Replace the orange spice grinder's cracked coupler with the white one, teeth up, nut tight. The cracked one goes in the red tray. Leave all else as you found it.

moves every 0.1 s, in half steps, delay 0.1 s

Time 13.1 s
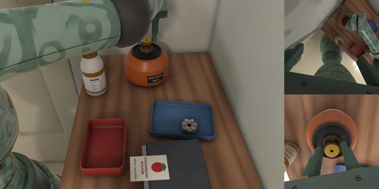C544 R504601414499600500599500512038e493547342 L470483429506600504554500416110e410471414

R500500500500524500500
R500500500500504500500
hold
R498498499500500500484
hold
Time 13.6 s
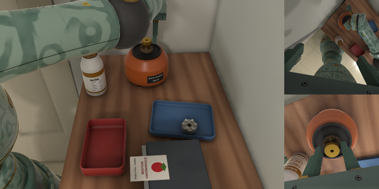C544 R504601414499600500600501491038e492548342 L470483429506600504554500416110e410471414

hold
hold
hold
hold
R497498501500492500500
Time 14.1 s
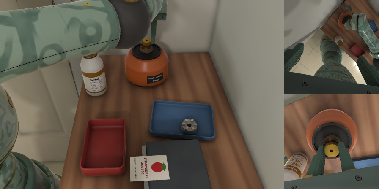C544 R504601414499600500600501491027e492548342 L470483429506600504554500416110e410471414

R498498499500452500500
R498498499500412500500
R498498499500392500500
R498498499500386500500
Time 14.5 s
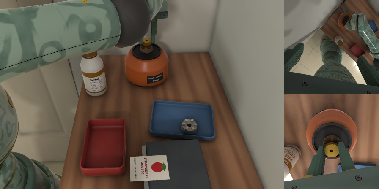C544 R504601414499600500597501524027e493546342 L470483429506600504554500416110e410471414

R500498500500386500500
R500498500499386502500
R501498498499386502500
R501498498500386500500
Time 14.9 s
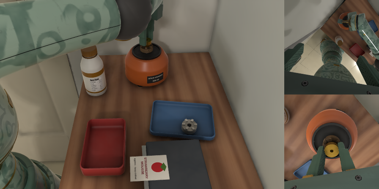C544 R504601414499600500548500588027e493543342 L470483428506600504554500416110e410471414

R501498498498386499500
R500498500498386499500e498494504
R500498500500386500500
R500498500499386502500
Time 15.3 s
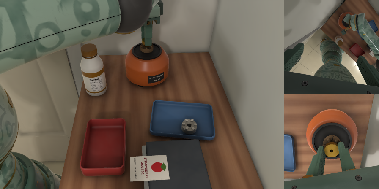C544 R504601413500600499467501594027e493540343 L470483429506600504554500416110e410472414

R500498500499386502500
R499498502500386500500
R500498500500386500500
R500498500500386500500
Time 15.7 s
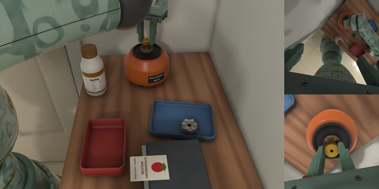C544 R504601413500600499408500539027e493538343 L470483429506600504554500416110e410472414

R498498499500388500500
R498498499500388500500
R497498501497386501500
R497498501497386501500
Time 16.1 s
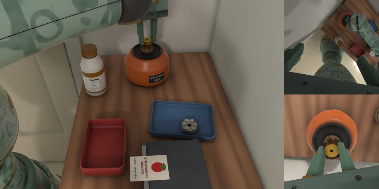C544 R504601413501600501409501458027e494536342 L470484429506600504554500416110e410472414

R496498498499386502500
R496498498499386502500
R496498498499386502500
R496496498497394501500
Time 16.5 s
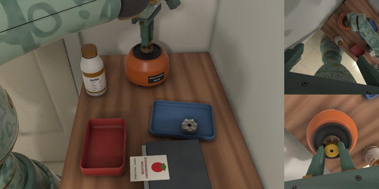C544 R505601413500600501470501405027e494534343 L470484429506600504554500416110e410472414

R496496498498432499500
R498498499498474499500
R498498499
hold
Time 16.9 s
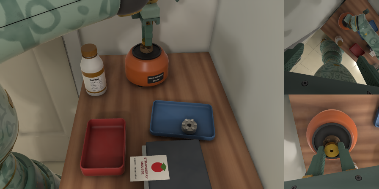C544 R504601413500600501521501402027e493533343 L470484429506600504554500416110e410472414

R498498499500500500511
hold
hold
hold
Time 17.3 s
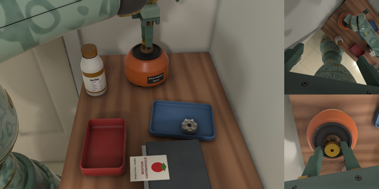C544 R504601413500600501521501402038e493533343 L470483429506600504554500416110e410472414

R500500500500508500500
R500500500500546500500e500510500
R498498499500588500500
R499498497500610500500
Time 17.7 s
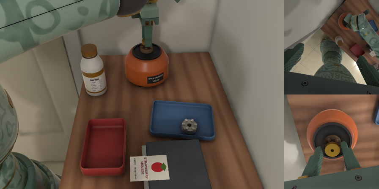C544 R504601414500600501507501400038e493534343 L470484429506600504554500416110e410472414

R500500500501614498500
R500500500501614498500
R498498499500614500500
R498498499500614500500
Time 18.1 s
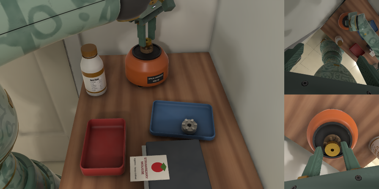C544 R504601413501600500432501426038e493535343 L470483429506600504554500416110e410472414

R498500499501614498500
R498500499501614498500
R500498500501614498500
R500500500501614498500e500516500
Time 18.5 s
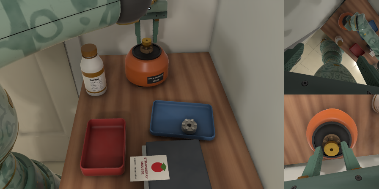C544 R504601413500600500400500501038e493536343 L470483429506600504554500416110e410472414

R498500499500614500500
R498500499500614500500
R498498499501612498500
R498498499501612498500
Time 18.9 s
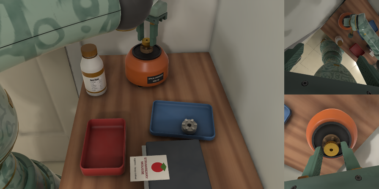C544 R504601413500600499434500575038e493539343 L470483429506600504554500416110e410472414

R498498499500614500500
R498500499500614500500
R497500501501614498500
R500500500501614498500
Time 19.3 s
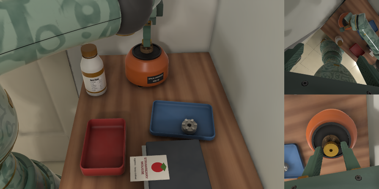C544 R504601413499600500510500599038e493541342 L470483429506600504554500416110e410472414

R500498500500614500500e497520501
R498500499500614500500
R497500501501612498500
R497500501501612498500
